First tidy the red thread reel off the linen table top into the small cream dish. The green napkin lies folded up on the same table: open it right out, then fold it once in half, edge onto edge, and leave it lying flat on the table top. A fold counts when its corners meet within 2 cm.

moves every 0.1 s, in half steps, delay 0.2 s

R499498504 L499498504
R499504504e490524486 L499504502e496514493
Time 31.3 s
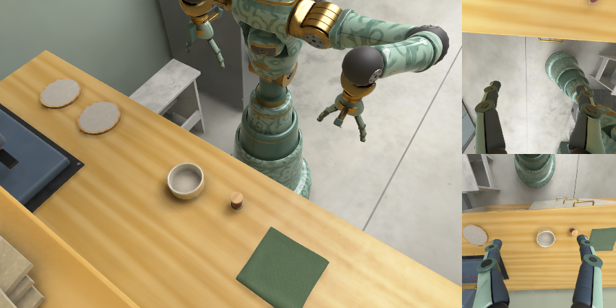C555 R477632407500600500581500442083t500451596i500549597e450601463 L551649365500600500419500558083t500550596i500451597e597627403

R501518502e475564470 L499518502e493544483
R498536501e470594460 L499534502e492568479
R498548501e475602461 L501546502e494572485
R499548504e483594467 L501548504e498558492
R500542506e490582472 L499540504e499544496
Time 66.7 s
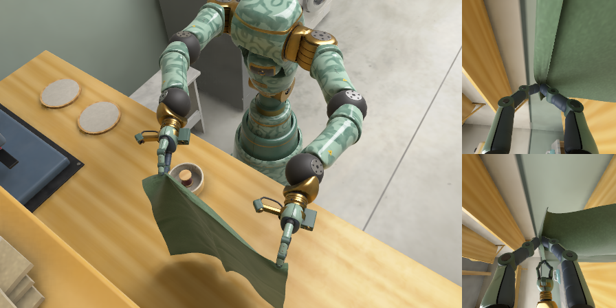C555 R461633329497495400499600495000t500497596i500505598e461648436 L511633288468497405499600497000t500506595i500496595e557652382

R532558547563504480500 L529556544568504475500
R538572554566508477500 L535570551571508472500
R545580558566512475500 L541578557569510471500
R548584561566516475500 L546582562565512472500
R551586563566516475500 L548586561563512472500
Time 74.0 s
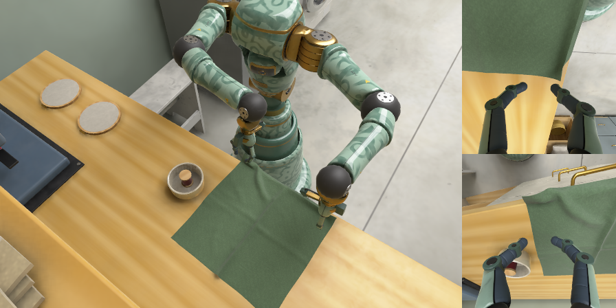C555 R495694378484598488567502426026t500481596i500519596e464650434 L545696333508600496558499581027t500519596i500481597e579659387

R459506464498584457500e491528498 L470502473487502485500
R461508463498584455500e493528498 L469504471487502485500
R461508465498584455500 L471504471487502485500
R459510466498584455500 L471504471487502485500
R462510467496582457500 L472504473489502484500
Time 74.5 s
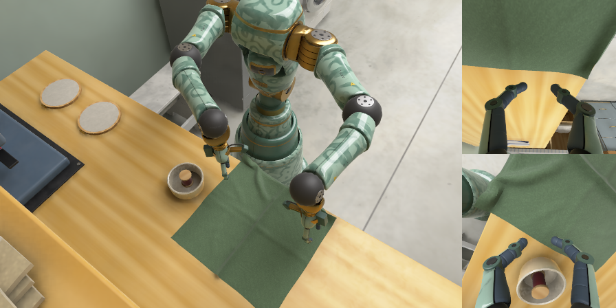C555 R486695367515598486490487401026t500481596i500519596e461656434 L537696324522596483560500580027t500519596i500481597e567657383

R470506473498568463500 L475502478490502488500
R476504482499550473500 L481500484493502491500
R490502493498528486500 L492500494496500495500
R496498501
hold
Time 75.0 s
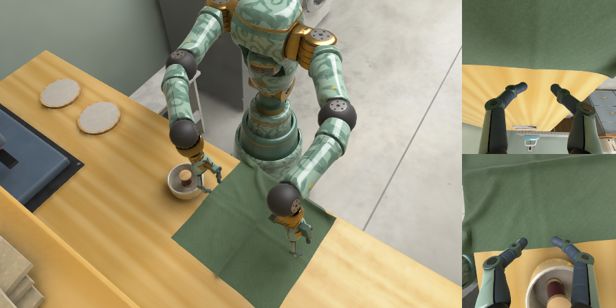C555 R478697358533589469432500426026t500481596i500519596e457662435 L531697317532592476561500579027t500519596i500481597e553658381

R500498506500500500500
hold
R502502506 L499500504
R502516508501496502500 L501516502498502501500
R502532508501492502500 L501532498498504499500
R502540506501492502500 L503538497498504499500
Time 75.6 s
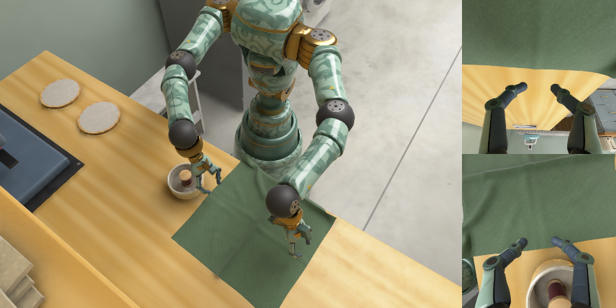C555 R478698358533589469431500427026t500481596i500519596e456663435 L531698317532591475561500579027t500519596i500481597e552658381

R502538506502492501500 L502536499499504498500
R502530508 L501530502
R502524508 L499524504
R500512506 L502512506
R500502506 L502502506
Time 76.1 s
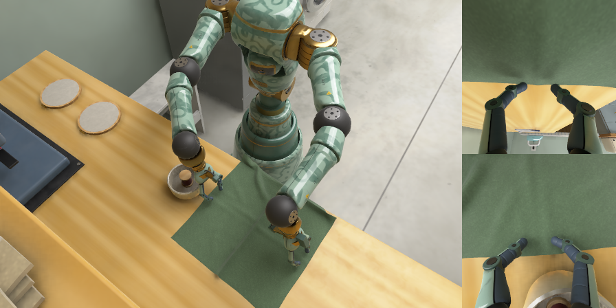C555 R478707359534590472436500423026t500481596i500519596e458668434 L531708315533591474563500577027t500519596i500481597e551663381

hold
hold
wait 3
R500498508
hold
hold
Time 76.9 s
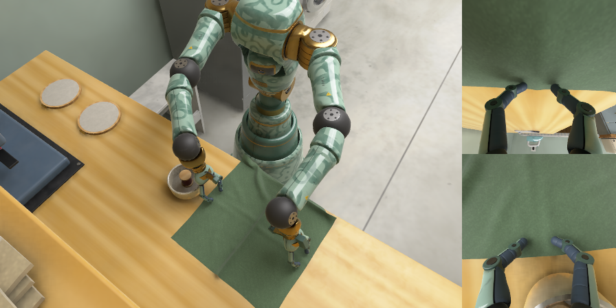C555 R478709359534590472436500423026t500481596i500519596e458669435 L531709315533591474563500577027t500519596i500481597e551664381

R502498506
hold
R502500506 L499500504
R502504506 L499506504
R500506506 L502508506
R500502506 L502508506
Rt500503500i500497500 Lt500498500i500504500
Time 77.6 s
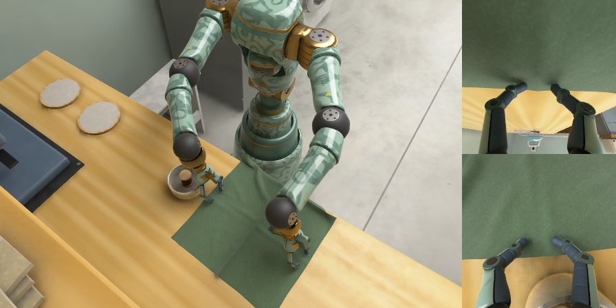C555 R478709359534590472436500423026t500481596i500519596e458669435 L531710315533591473563500577026t500519596i500482596e550664381

Rt500508498i500489497 L502506506t500492498i500513497
R501500504t500513495i500481493 L502504506500500500500t500487496i500520493
Rt500514495i500480492 Lt500486495i500520492
R499500504t500495502i500506503 Lt500490497i500512495
R500498506t500490504 L500496506t500497501i500502501
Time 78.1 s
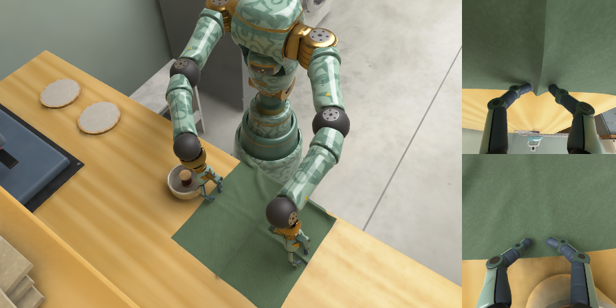C555 R478710359534590472436500423010t500489594i500510594e458670435 L531710315533591473563500578012t500513595i500491594e551665381

Ri500513505
Rt500493502 Lt500496500i500504500
Rt500495501i500506501 Lt500495499i500505499
L501500504i500506498
Rt500498501i500503501 Li500505498
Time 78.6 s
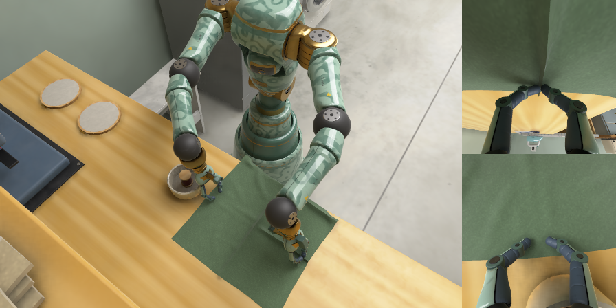C555 R478710359534590472436500423017t500485596i500513596e457670435 L531710315533591473563500578000t500507594i500496593e551665381

Rt500503499i500495499 Lt500491496i500511495
R501502504t500509497i500487495 L501502504t500490495i500512494
R501504504t500514494i500480491 Lt500489495i500513494
Rt500512496i500484493 L501504504
Rt500493503i500510504 Li500513493
R499500504t500491504
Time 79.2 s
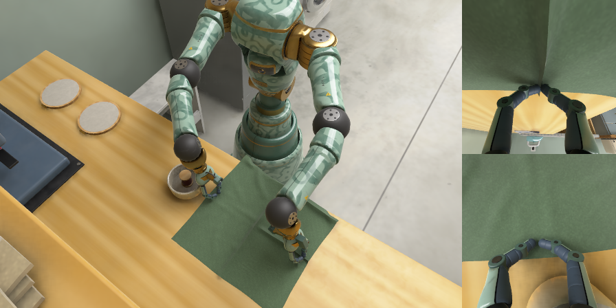C555 R478711359534590472436500423000t500493593i500502591e458670435 L531710315533591473563500578000t500507595i500497594e551665381

R501498504 L501498504
R501500504t500491503i500508502
Rt500491503i500507502
Ri500507502
Rt500491503
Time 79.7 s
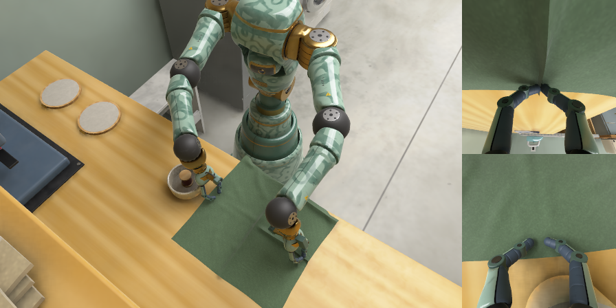C555 R478710359534590472436500423011t500489595i500511595e458670435 L531710315533591473563500578000t500507595i500497594e551665381

Rt500497501i500502501
Rt500505499i500492498
Rt500510496i500484494
Rt500513495i500481492
Rt500511496i500486493
Rt500495504i500506505
Rt500498504i500503505
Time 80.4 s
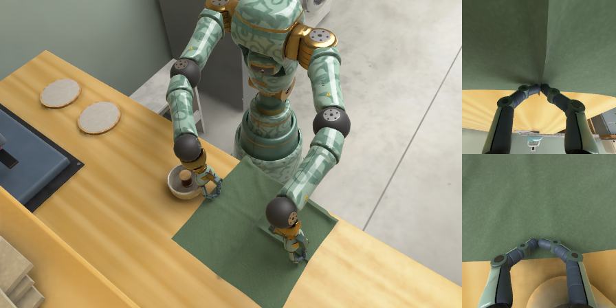C555 R478710359534590472436500423000t500495593i500502592e458670435 L531710315533591473563500578000t500507595i500497594e551665381

Rt500499503
Rt500501502i500498502
Rt500503501i500497501
Rt500504501i500496501
Rt500505500i500495500
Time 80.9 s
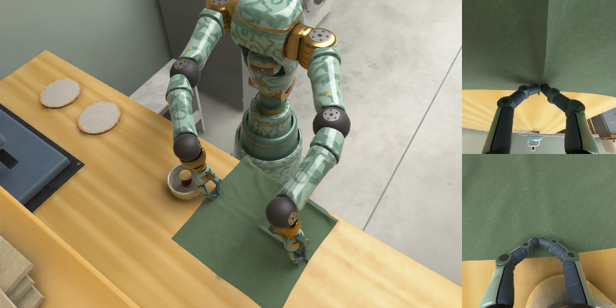C555 R478710359534590472436500423000t500495596i500504596e458670435 L531710315533591473563500578000t500507595i500497594e551665381

Rt500506499i500494499
Rt500504498i500494497
Rt500510495i500486493
Rt500515491i500479487
Rt500516490i500477485
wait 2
R502500506t500514492i500479487
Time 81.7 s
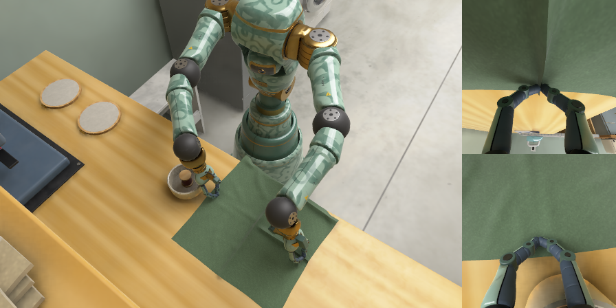C555 R478710359534590472436500423000t500497597i500503597e458670435 L531710315533591473563500578000t500507595i500497594e551665381

R504498505t500509495i500486492
R503496503t500491500i500507499
Rt500481500i500519500 Lt500489494
Rt500482500i500519500
hold
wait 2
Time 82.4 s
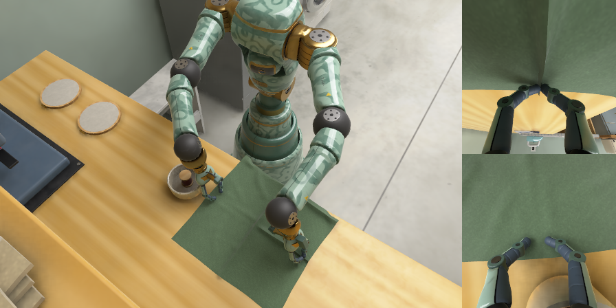C555 R479709359534590472436500423022t500482597i500515597e458670435 L531710315533591473563500578000t500507595i500497594e551665381

hold
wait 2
R500502506
R498504507
R497504505
hold
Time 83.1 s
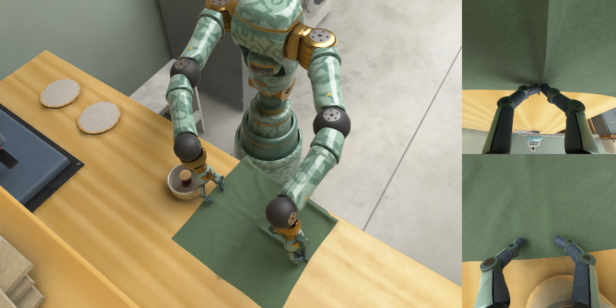C555 R478710359534590472436500423033t500478597i500522597e458670435 L531710315533591473563500578000t500507595i500497594e551665381

hold
R500504506
Rt500504499i500495499
Rt500510498i500486497
Rt500515496i500479493
Rt500515496i500480493
Rt500512497i500487496
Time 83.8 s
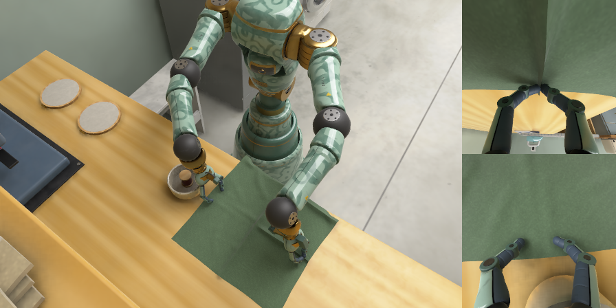C555 R478710359534590472436500423028t500479596i500518596e458670435 L531710315533591473563500578000t500507595i500497594e551665381

Rt500491503i500513505
Rt500487504
Rt500485505
Rt500487503i500509502
Rt500489503i500507502
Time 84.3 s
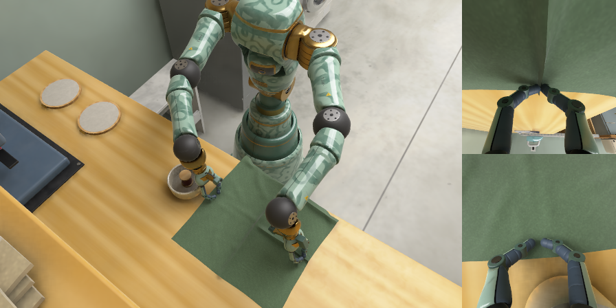C555 R478710359534590472436500423010t500489594i500510595e458670435 L531710315533591473563500578000t500507595i500497594e551665381

Rt500489502
Rt500490502i500506502
R502500506t500485501i500511501
R502496506t500488501i500509501
R502494506t500480498i500520499
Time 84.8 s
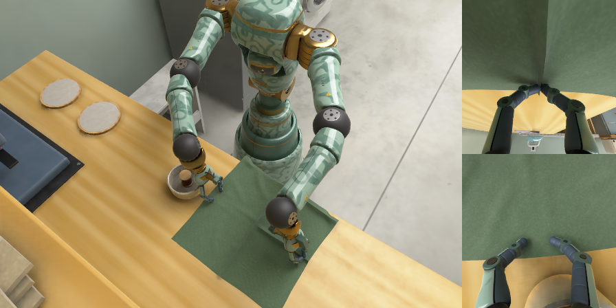C555 R478710359534590472436500423025t500481596i500517597e458670435 L531710315533591473563500578000t500507595i500497594e551665381

Rt500487498i500524497
Rt500495499i500512499
Rt500502500i500502500
Rt500504501
hold
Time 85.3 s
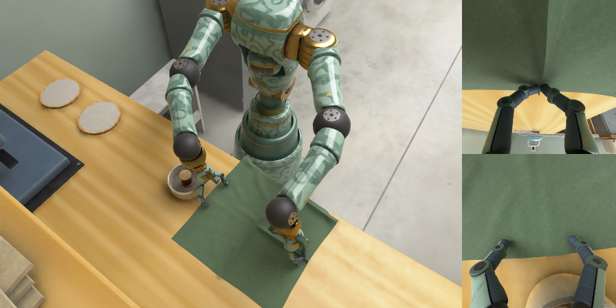C555 R478709359534590472436500423070t500459596i500540596e458669435 L531710315533591473563500578000t500507595i500497594e551665381

Rt500501500i500498500
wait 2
R499502504
R499508504
R499508504
R500508506
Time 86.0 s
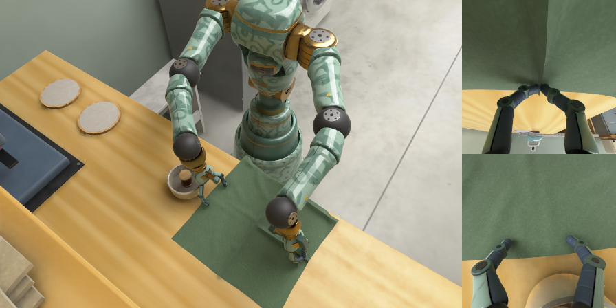C555 R478710359534590472436500423062t500463596i500536597e458670435 L531710315533591473563500578000t500507595i500497594e551665381

R500506506 Lt500493497i500508497
R500504506i500498501 L499498504
Rt500502501i500493501 Li500509496
Rt500508501i500484500 Lt500491496i500511495
R500502506t500515500i500476498 Lt500489495i500513494
Rt500517499i500474497 Lt500488494i500514492
Rt500517498i500479496 L501498504
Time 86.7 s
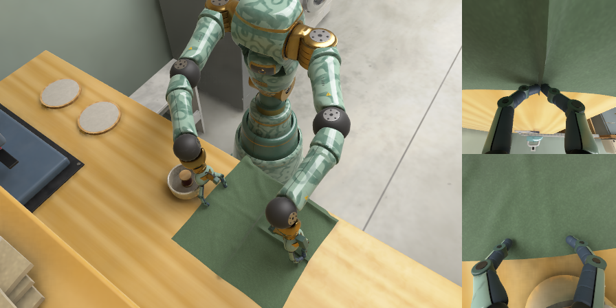C555 R478710359534590472436500423060t500464597i500535596e458670435 L531710315533591473563500578000t500507595i500497594e551665381

Rt500514497 Lt500488494i500515492
R499502502t500498500i500515503
R499498504500500500500t500492501
Rt500490502
Ri500512501 Lt500487493
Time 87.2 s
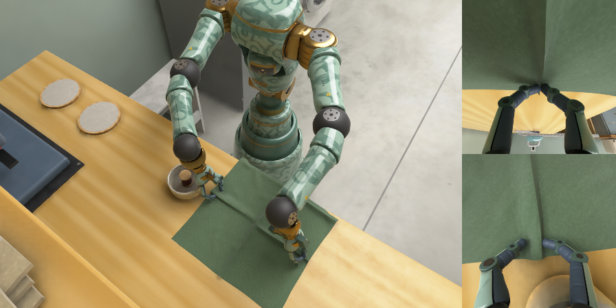C555 R478710359534590472436501423019t500480595i500511594e458670435 L531710315533591473563500578000t500507596i500497594e551665381

Rt500499500i500510501
Rt500501500i500510501
Rt500502500
Ri500508500
Ri500508500
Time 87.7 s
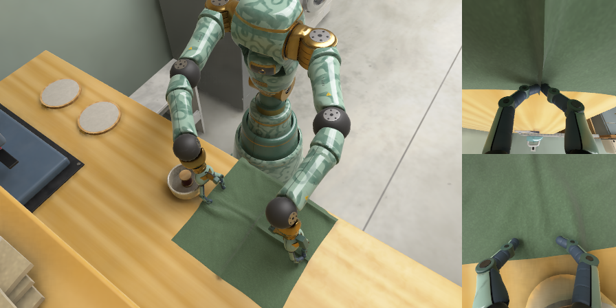C555 R478710359534590472436501423042t500472597i500525597e458670435 L531710315533591473563500578000t500507596i500497595e551665381

hold
hold
R500492506t500502499i500498500
R499488504t500507499i500489499
R495490497499502498500t500512498i500480497
R492496494499502496500t500515497i500477495
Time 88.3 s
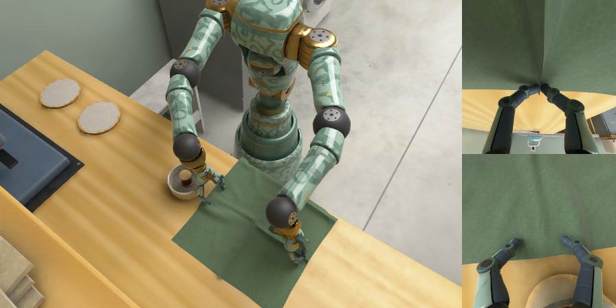C555 R478709359534590472436501423046t500473596i500530597e458670435 L531710315533591473563500578000t500507596i500497595e551665381

Rt500500501i500500501
Rt500496502i500506503
R500498506i500509503
hold
Rt500499500
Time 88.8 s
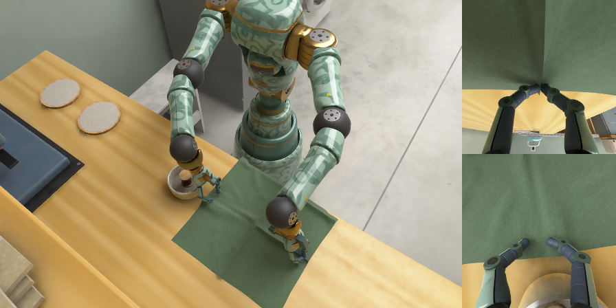C555 R477709358535589472435502424023t500482596i500516596e461669434 L531710315533591473563500578000t500507596i500497595e551664381

L500496506
L500482506
L500464506498500501500t500489495i500512494
L498448507493500506500t500493497i500506497
L496440509488498510500t500494498i500505498
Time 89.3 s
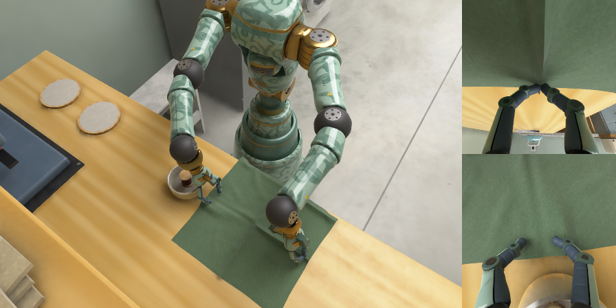C555 R477709357535589472435502424029t500480597i500520597e461669434 L531708315533591473563500578000t500507596i500497595e551664381

L495436512486498510500
L495440512486498510500
L498462509491500507500
L499486504
hold
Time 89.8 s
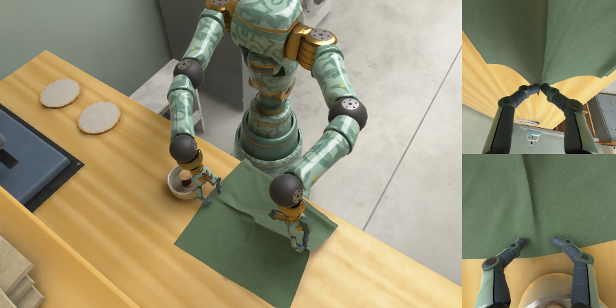C555 R477708357535589472435502424029t500480597i500520597e461669434 L530693317526590464562513578000t500507596i500496595e559658382

hold
hold
R504498505498500499500t500496500i500505500
R507500504495500495500
R509504504495500495500t500496500i500504500
R505506503495500497500
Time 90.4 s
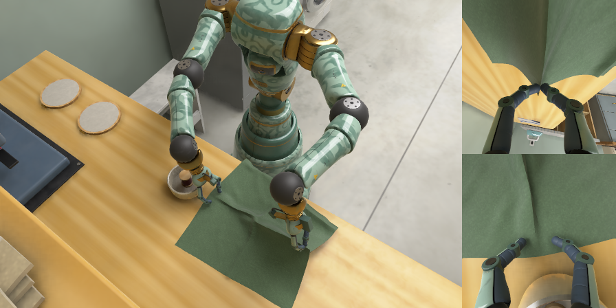C555 R477709357536589471435501424030t500479597i500520597e461669434 L530692317525590464562514577000t500507596i500496595e560657382

R502504506
hold
R500500506t500503499i500496499
R500502506t500508499i500489498
Ri500488498
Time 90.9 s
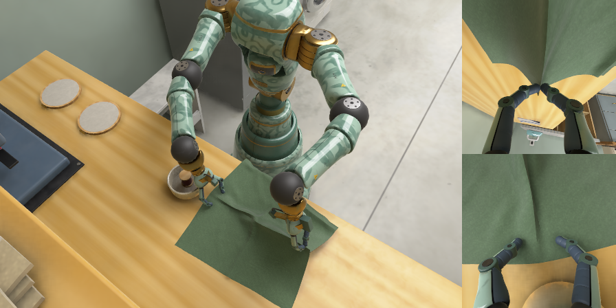C555 R478710357538587469435501424038t500475597i500524597e459671434 L530692317525590464562514577000t500507596i500496595e560657382

Rt500508498i500487497
R502502506t500507499i500491499
Rt500506499
Rt500493502i500511503
Rt500490502
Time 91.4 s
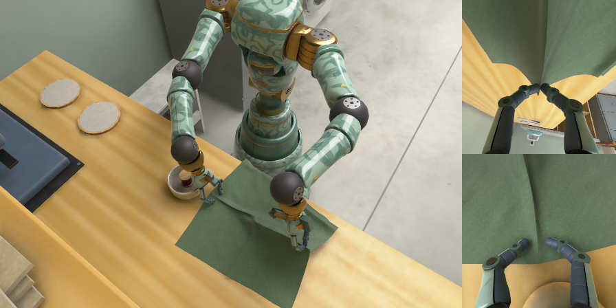C555 R478710357538587469435501424015t500484595i500511594e459671434 L530692317525590464562514577000t500507596i500496595e559657382

R500498506t500489502
Rt500490501i500510501
Rt500493501i500508501
Ri500508501
Ri500507501
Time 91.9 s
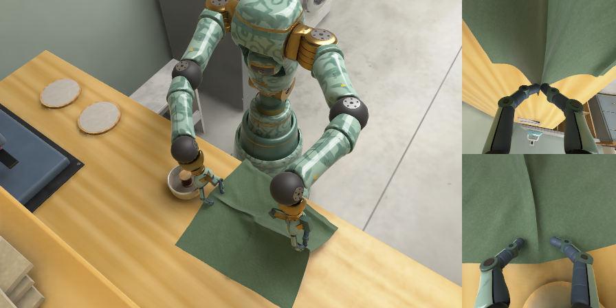C555 R478710357538587469435501424030t500477596i500518596e459671434 L530692317525590464562514577000t500507596i500496595e559657382

Rt500499500
R502502506t500501500
hold
Rt500502500
Rt500503500i500504501
hold
Rt500504500
Rt500504500
Rt500505499i500503501
hold
Rt500504499
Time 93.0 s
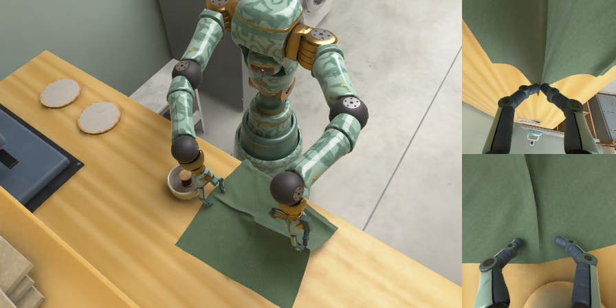C555 R478710357538587469435501424036t500476597i500523596e459671434 L530692317525590464562514577000t500507596i500496595e559657382

Rt500501500i500503502
Rt500499501
Ri500503502
Rt500498500
hold
Ri500503501
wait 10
Ri500503500
hold
hold
R502502506
hold
hold
hold
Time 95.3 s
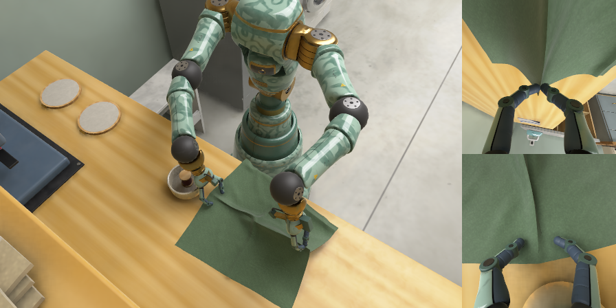C555 R478710357538587468435500424033t500478596i500522596e459671434 L530692317525590464562514577000t500507596i500496595e559657382

hold
Rt500501500i500502501
Ri500502502
hold
hold
hold
hold
Rt500499500
hold
hold
Ri500503501
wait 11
Ri500503500
hold
hold
hold
Ri500503501
hold
hold
hold
Rt500500501
Ri500503502
hold
hold
hold
hold
hold
Rt500500499
Ri500503501
hold
hold
hold
hold
hold
hold
hold
hold
hold
hold
Ri500503500
hold
hold
hold
Ri500503501
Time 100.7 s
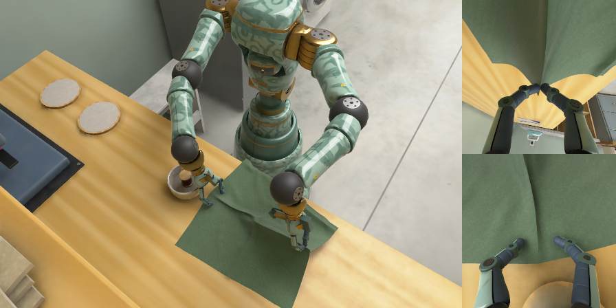C555 R478710357537587468435500424033t500478596i500522596e459671434 L530692317525590464562514577000t500507596i500496595e559657382

hold
Rt500500501
hold
Ri500503502
hold
Rt500499500
Ri500502501
hold
hold
hold
hold
hold
hold
hold
hold
hold
hold
hold
hold
hold
hold
Ri500503501
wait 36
Ri500503500
hold
hold
hold
hold
hold
Ri500502501
hold
hold
hold
hold
Ri500502502
hold
hold
hold
hold
hold
hold
hold
hold
hold
Ri500503501
hold
hold
Ri500503500
hold
hold
hold
hold
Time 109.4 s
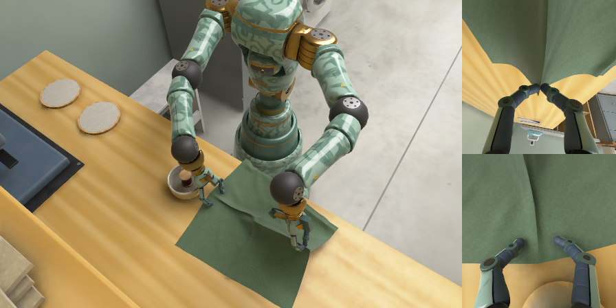C555 R478710357538587468435500424033t500478596i500522596e459671434 L530692317525590464562514577000t500507596i500496595e559657382

hold
Ri500502501
hold
hold
hold
hold
hold
hold
hold
hold
Ri500502502
hold
hold
hold
Ri500502501
hold
hold
hold
hold
hold
hold
hold
Ri500502500
hold
hold
hold
Ri500502501
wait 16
Rt500501500
hold
Ri500502502
hold
hold
hold
Rt500499500i500502501
hold
hold
hold
hold
hold
Ri500502500
hold
hold
hold
Ri500502501
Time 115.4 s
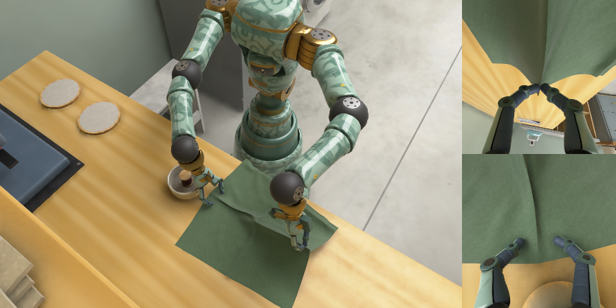C555 R478710357537587468435500424033t500478596i500522596e459671434 L530692317525590464562514577000t500507596i500496595e559657382

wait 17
R502500506
Ri500502502
hold
hold
hold
hold
hold
Ri500501500
hold
hold
hold
Ri500501500
hold
hold
hold
hold
hold
hold
hold
hold
hold
hold
Ri500500501
hold
hold
hold
Ri500499500
hold
hold
hold
hold
hold
hold
hold
hold
hold
hold
hold
hold
hold
hold
hold
Ri500498500
hold
hold
hold
hold
hold
hold
hold
hold
hold
hold
R500496508509506510500t500498500i500501500
R499492511517510518500
R500492508512508513500
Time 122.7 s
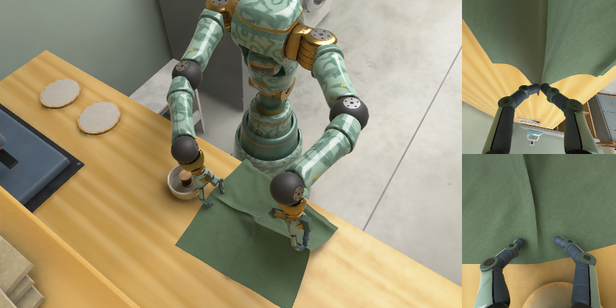C555 R478710357537588469435500424033t500478596i500522597e459671434 L530692317525590464562514577000t500507596i500496595e559657382

Ri500502500
hold
Ri500501500
hold
hold
